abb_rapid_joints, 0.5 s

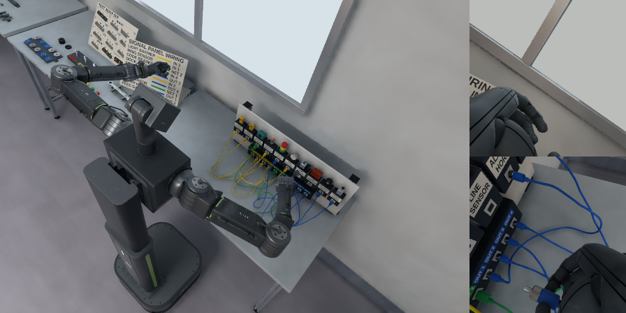R joints 66 81 -83 108 69 -53 142, 506 -368 182, 49 60 -63, 4 -74 -68, 3, tips 15 27 90, 15 47 92, 5 38 53, -9 36 47, -18 35 43. L joints 39 105 -55 113 56 8 118, 507 399 389, 56 -79 -26, -82 -58 0, 14, tips 14 -21 91, 14 -58 91, 5 -37 62, -8 -33 56, -18 -33 50. Torso joints 801. Base. Camera -316 -571 1390, 52 31 -79, 65 -75 13
T_ROB_R: MoveAbsJ [65.9,80.7,-82.9,108.5,68.8,-53.0,141.6], vmax, fine, tool0;
T_ROB_R: g_MoveTo 3.2;
T_ROB_R: Set_thumb [15.0,26.7,89.9];
T_ROB_R: Set_index [15.4,46.9,91.9];
T_ROB_R: Set_middle [5.3,38.1,52.7];
T_ROB_R: Set_ring [-8.6,36.1,46.8];
T_ROB_R: Set_little [-18.3,35.3,43.0];
T_ROB_L: MoveAbsJ [39.2,104.6,-55.3,113.4,56.2,8.0,117.9], vmax, fine, tool0;
T_ROB_L: g_MoveTo 14.1;
T_ROB_L: Set_thumb [13.9,-20.8,90.8];
T_ROB_L: Set_index [14.1,-58.2,91.4];
T_ROB_L: Set_middle [4.7,-37.0,62.4];
T_ROB_L: Set_ring [-8.1,-33.5,55.6];
T_ROB_L: Set_little [-17.9,-32.6,50.0];
Set_torso [800.7];
Set_base [0.0,0.0,0.0];

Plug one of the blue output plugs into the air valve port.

T_ROB_R: MoveAbsJ [67.1,63.4,-83.5,83.8,70.6,-53.8,138.6], vmax, fine, tool0;
T_ROB_R: g_MoveTo 0.0;
T_ROB_R: Set_thumb [16.6,37.4,85.1];
T_ROB_R: Set_index [17.9,36.1,85.3];
T_ROB_R: Set_ring [-9.0,35.6,47.1];
T_ROB_R: Set_little [-17.8,34.5,43.7];
T_ROB_L: MoveAbsJ [39.2,104.8,-55.4,113.5,56.2,8.2,118.0], vmax, fine, tool0;
T_ROB_L: g_MoveTo 14.3;
T_ROB_L: Set_thumb [13.9,-20.8,90.9];
T_ROB_L: Set_index [14.2,-58.9,91.3];
T_ROB_L: Set_ring [-8.1,-33.4,55.6];
T_ROB_L: Set_little [-17.5,-32.7,49.4];
